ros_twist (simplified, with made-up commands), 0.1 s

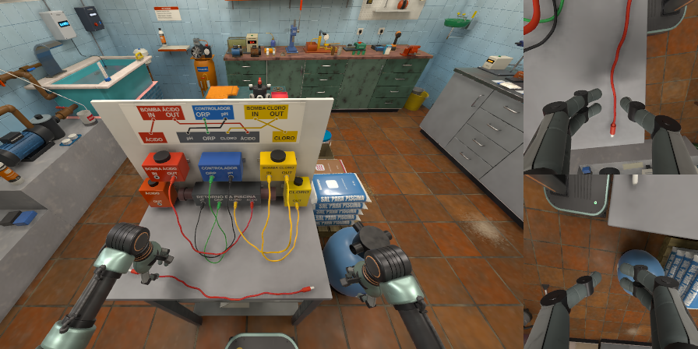R 292 -317 68, 1 -6 -100, 98 20 0, 25, tips 0 -22 146, 12 21 147, -12 20 147. L 350 346 74, 1 7 -100, -98 19 1, 25, tips 0 22 146, 12 -21 147, -12 -21 147. Base. Head 0 46. Camera 131 -15 763, 70 1 -72, 0 -100 -1

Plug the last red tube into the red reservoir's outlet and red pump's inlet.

right_twist: {linear: {x: 0.001, y: 0.020, z: 0.006}, angular: {x: -0.03, y: 0.00, z: 0.00}}
right_gripper: {position: 0.026}
right_thumb: {thumb_x: 0.000, thumb_y: 0.000, thumb_z: 0.000}
right_index: {index_x: 0.000, index_y: 0.000, index_z: 0.000}
right_middle: {middle_x: 0.000, middle_y: 0.000, middle_z: 0.000}
left_twist: {linear: {x: 0.001, y: 0.020, z: -0.008}, angular: {x: -0.03, y: 0.00, z: 0.00}}
left_gripper: {position: 0.025}
left_thumb: {thumb_x: 0.000, thumb_y: 0.000, thumb_z: 0.000}
left_index: {index_x: 0.000, index_y: 0.000, index_z: 0.000}
left_middle: {middle_x: 0.000, middle_y: 0.000, middle_z: 0.000}
cmd_vel: {linear: {x: 0.036, y: 0.258}, angular: {z: 0.00}}
head: {pan: 0.00, tilt: 0.00}
